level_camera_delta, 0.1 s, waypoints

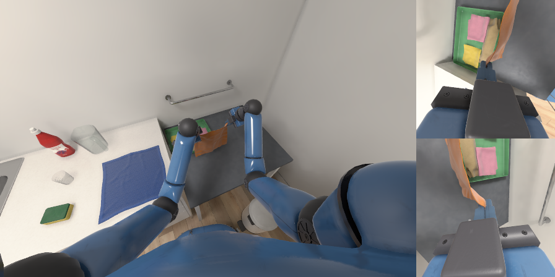R 118 585 571, -35 84 42, -40 -53 74, 5. L -72 587 470, 1 87 50, 42 45 -79, 2. Base. Head -10 52. Camera 1631, 0 79 61, 100 0 0

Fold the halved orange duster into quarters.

R500509500502501500499 L499509501501501499502
